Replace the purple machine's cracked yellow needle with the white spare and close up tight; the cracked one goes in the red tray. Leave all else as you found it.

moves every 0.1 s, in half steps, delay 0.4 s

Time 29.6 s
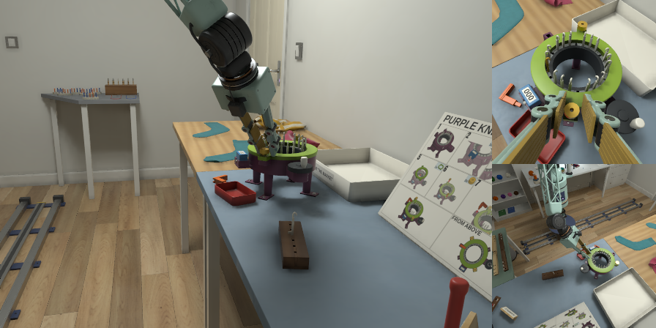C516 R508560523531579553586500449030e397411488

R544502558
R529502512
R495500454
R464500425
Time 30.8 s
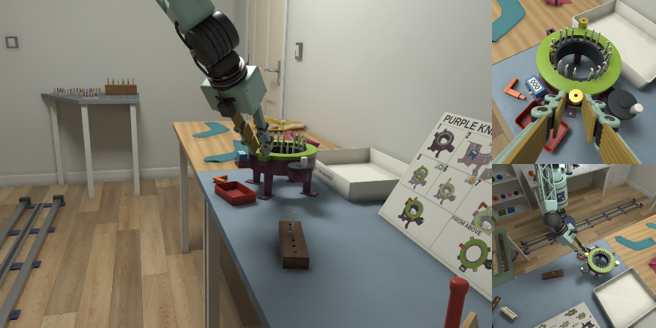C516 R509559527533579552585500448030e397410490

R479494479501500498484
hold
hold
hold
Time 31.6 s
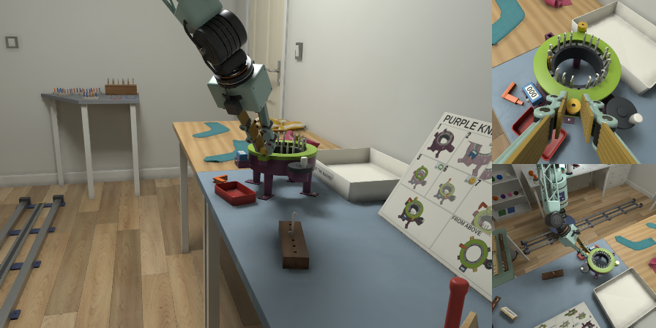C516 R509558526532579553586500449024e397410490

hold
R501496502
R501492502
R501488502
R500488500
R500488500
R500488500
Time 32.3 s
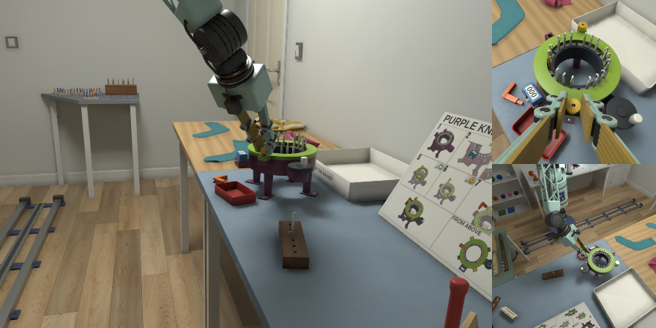C516 R509558526532579553586500449024e397410490

hold
hold
hold
R502486493
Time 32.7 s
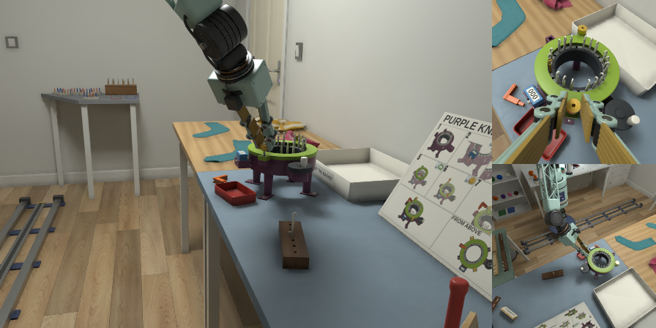C516 R509556526532579553586500449024e396409490

R506480484
R510504455
R517548428
R518586418
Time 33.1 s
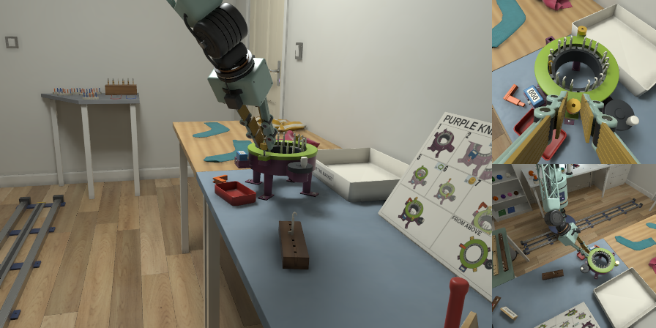C516 R509554526532579553586500449024e396408490

R518604424
R513618444
R509620460
R506602479
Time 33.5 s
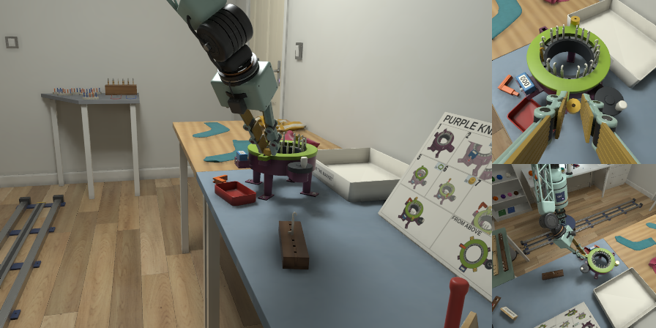C516 R512559515531579552586500449024e397411485

R502578491
R500544500
R500516500498502499510
hold
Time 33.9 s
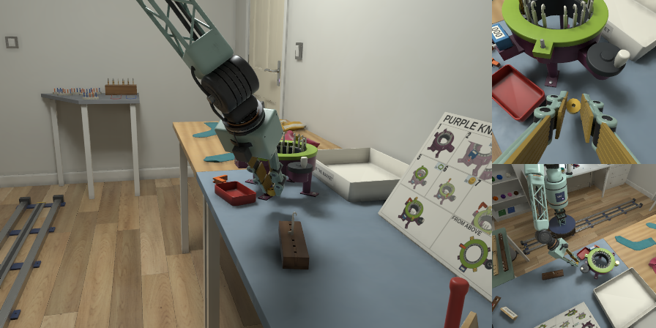C516 R514583504530579554586501450024e405431475

hold
hold
hold
hold
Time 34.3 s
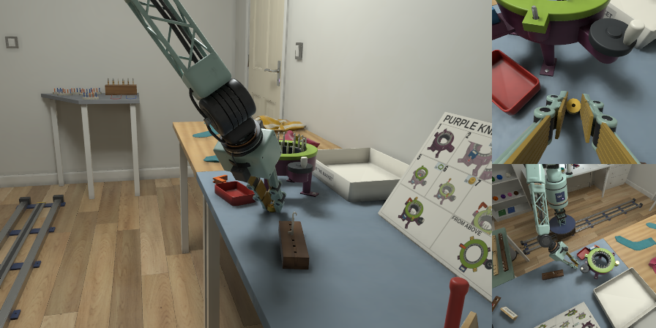C516 R514591504532578553586500448026e408438474

R500470500
R499436502
R496398509
R494384521499502502500
R491378540499506502500
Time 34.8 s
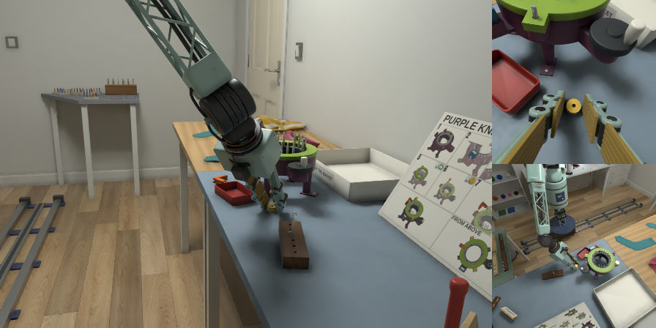C516 R514591504532579553586500448034e408438474

R488382558498508501500
R494400581500508500500
R501414598500510500500
R513432611501512502500
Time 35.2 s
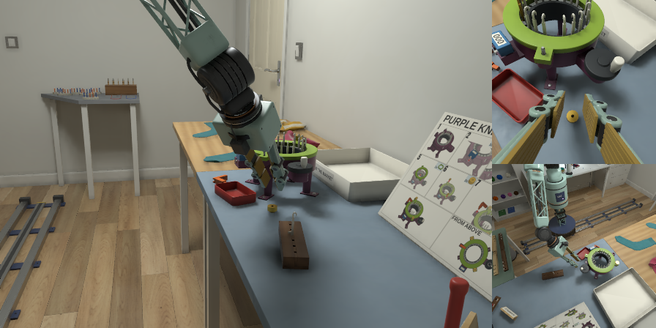C516 R513569507533579552585499447034e400418479

R522450619502512499500
R538468622504512499500
R548482621503512497500
R557496619505514496500
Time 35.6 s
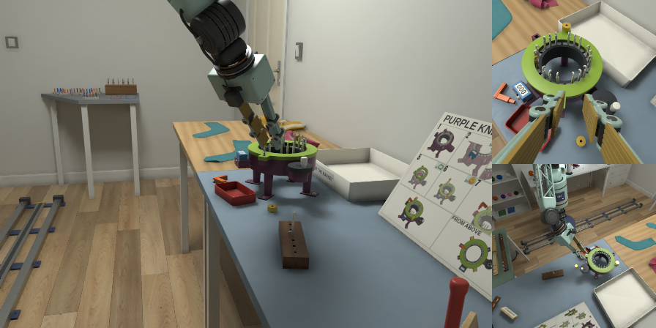C516 R512549524538579549580499440034e393402493

R563508615505514494500
R571524608507512494500
R572534598507512494500
R557546569507510494500
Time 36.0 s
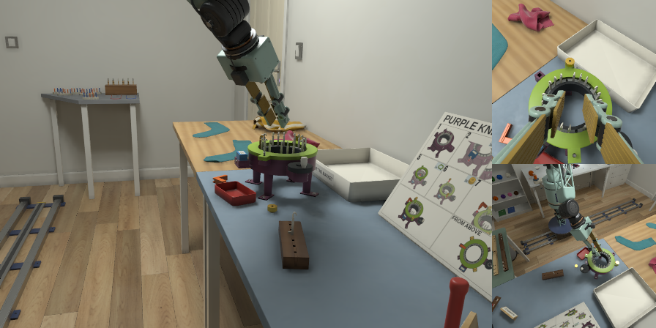C516 R519543546541578546575499434034e393402506

R536548539
R519532515505504494500
R509516504
R499504498
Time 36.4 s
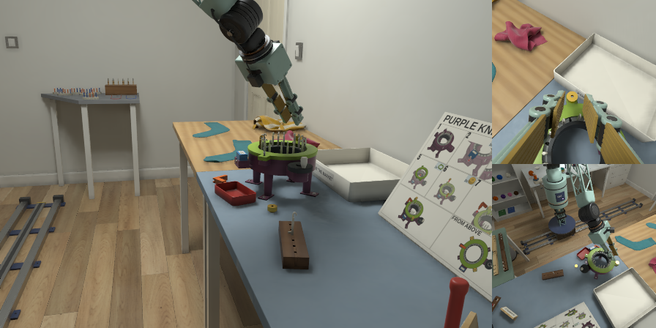C516 R533547569546577545569501428034e399413520

hold
hold
hold
R502512499499500498500
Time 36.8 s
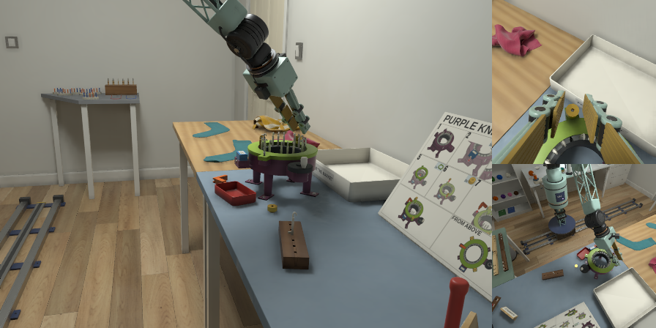C516 R538554574549575545567501426034e402421523

R501524502
R501528502
R500522500
R501512498
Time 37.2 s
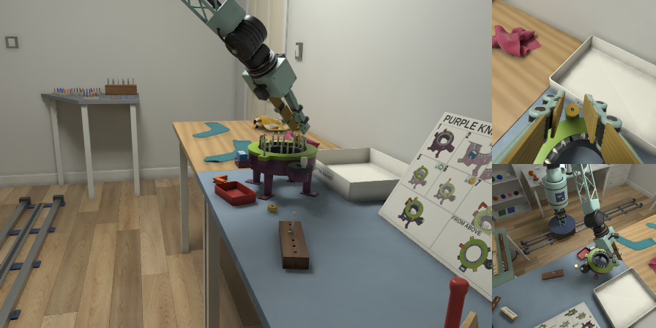C516 R538554574549574545567500426034e402420523

R500508500
hold
hold
hold
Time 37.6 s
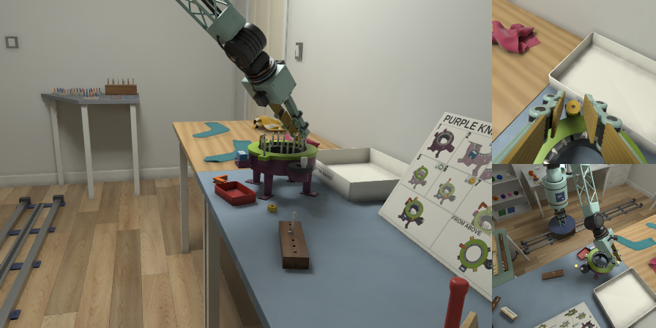C516 R538559574550574545567500426034e403423524

R500500500500500500479
hold
hold
hold
hold
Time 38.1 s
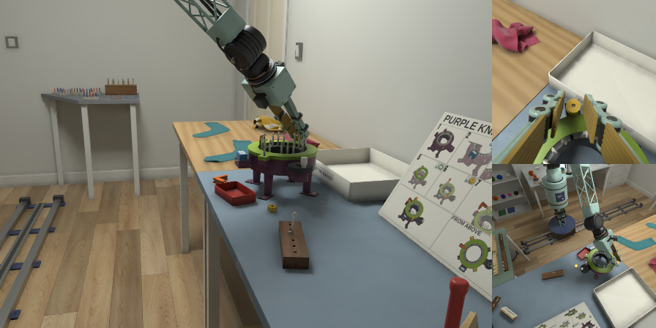C516 R538560574550574545567500426034e403424524

hold
hold
hold
R502500499500486500500
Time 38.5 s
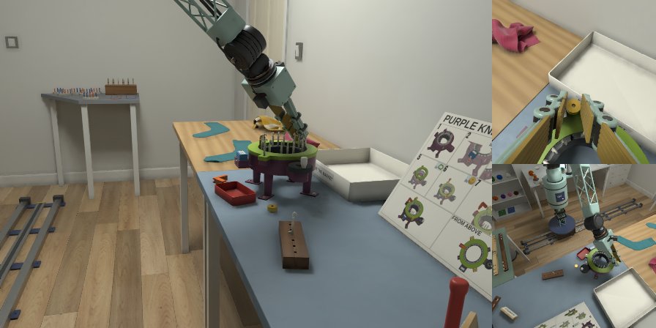C516 R538560574550574545567500426025e403424524

R502500499500472500500
R503500497500466500500
R502500499503468495500
R502500499501472496500
R502500499499474496510
R502500499499484496504
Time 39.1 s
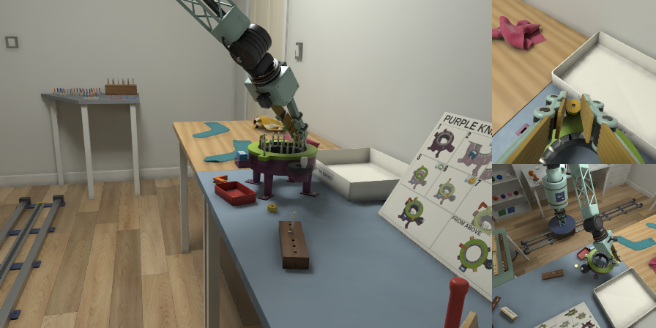C516 R538560574542576551577501436025e407430520

hold
R501500502
R502500506
R507500531
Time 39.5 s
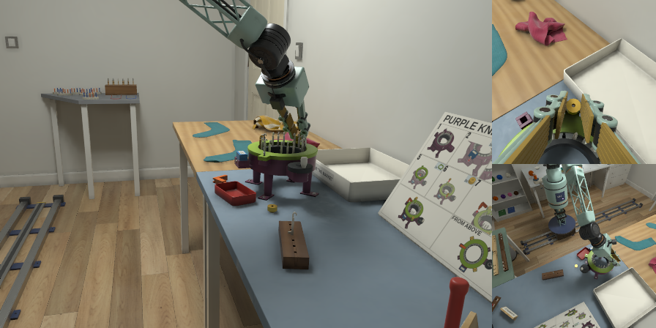C516 R538560574530575559588501453025e410439516

R516500554
R524502541
R525502499
R499498448
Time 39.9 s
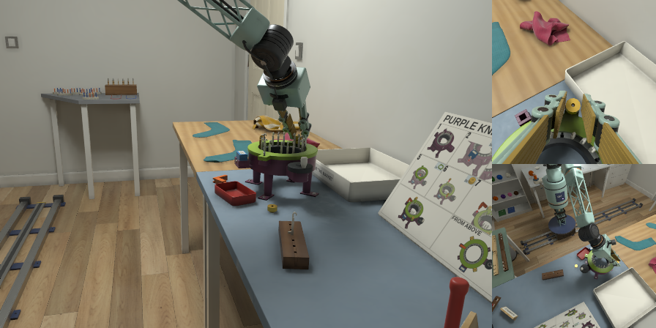C516 R539560574531574559589500453029e410439517

R467498422
R457500439
R472500483
R505500544
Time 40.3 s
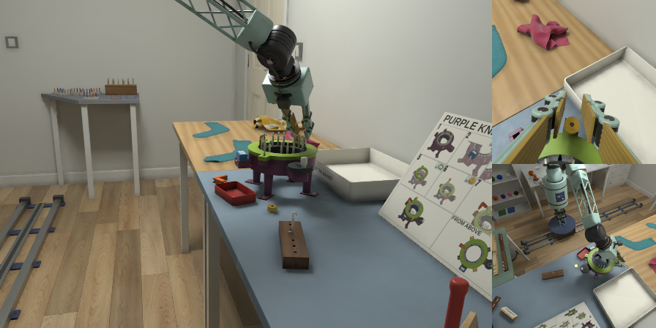C516 R543560579531575559589500454029e411442518

R533500576
R540504559
R529502512500500500500
R500498450
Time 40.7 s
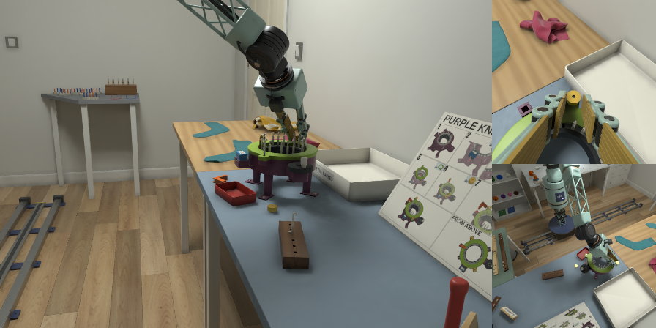C516 R536560571533573560588499453029e409436515

R469498422
R457498439
R470498484
R505500544
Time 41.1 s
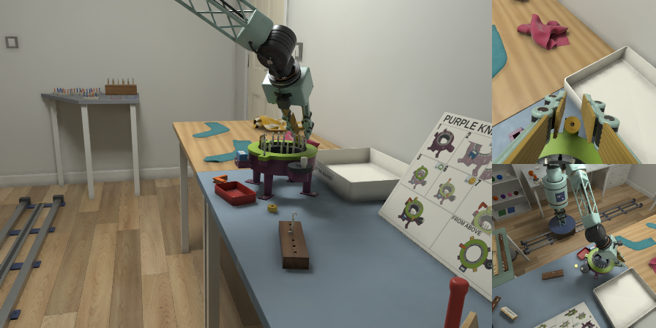C516 R542560579531575559588500453029e411442518

R533502576
R540504559
R529502512
R500498450
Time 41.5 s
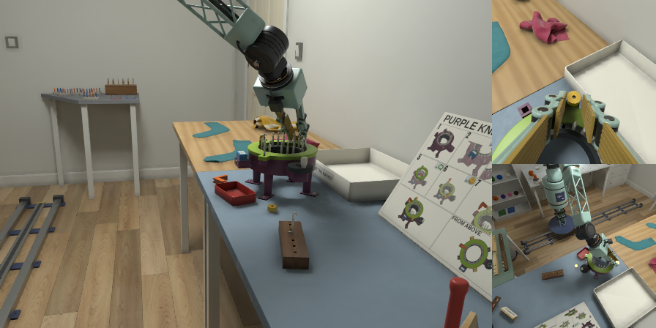C516 R536559571533573560588499452030e409435515

R469500423
R459500439
R473500485
R505500544
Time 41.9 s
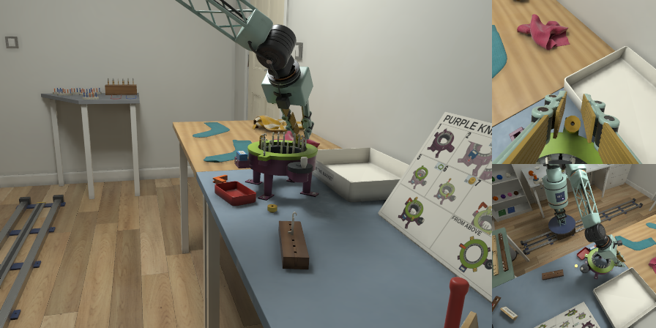C516 R542560580531575558588500453029e411443520

R530500575
R540502559
R531502512
R501498452
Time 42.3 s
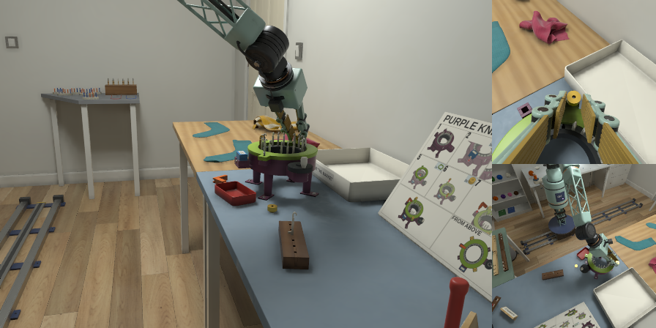C516 R536560572533573560588499452030e409435515

R468498424
R457498438
R470500484
R505500544
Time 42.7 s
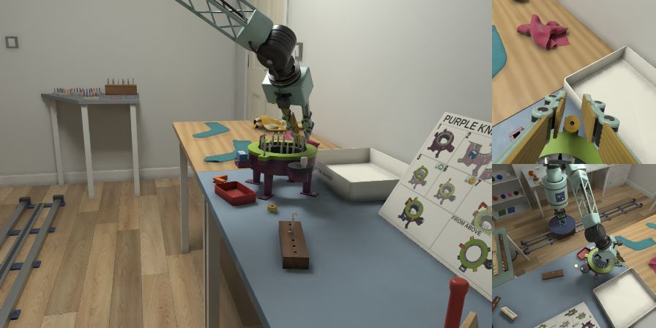C516 R543560579531575559588500453029e411442518

R533502576
R541504561
R529502512
R500496450
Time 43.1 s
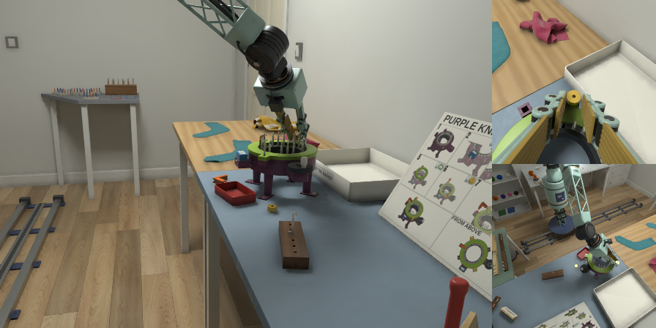C516 R536560571533573560588499453029e409434514

R469498423
R459500439
R472500483
R505500544
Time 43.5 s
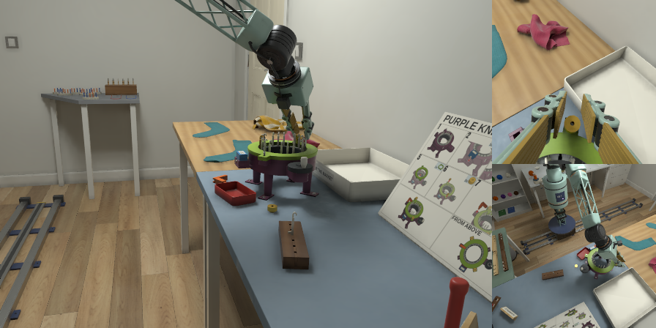C516 R542560579531575559588500453029e411442518

R531502576
R540504559
R529500512
R501498452
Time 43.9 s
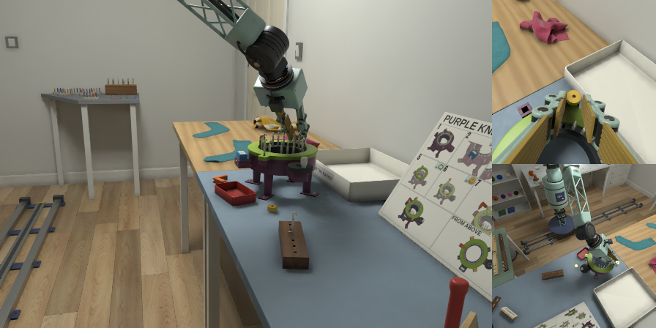C516 R536560571533573560588500453029e409434513

R469498423
R459500439
R473500485
R505500544
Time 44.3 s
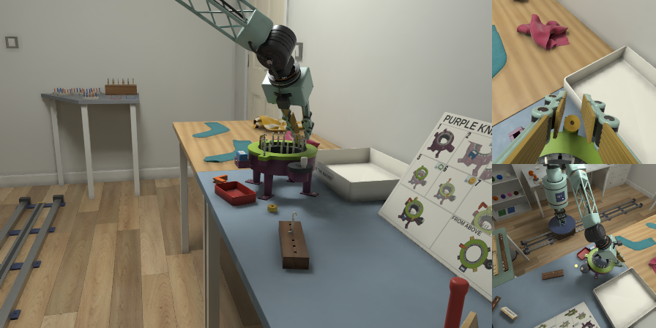C516 R542560580531575558588500453029e411443520

R531500576
R540502559
R531502512
R500498450
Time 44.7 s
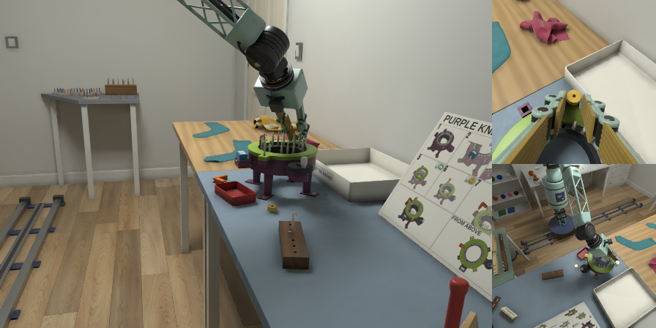C516 R536560571533573560588500453030e409436515

R468498424
R459500439
R473500487
R505502546
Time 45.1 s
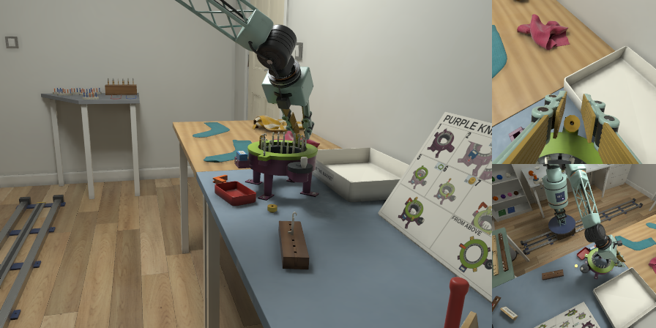C516 R542560580531575559588500453029e411443520

R531502578
R540506559
R529500514
R501492466
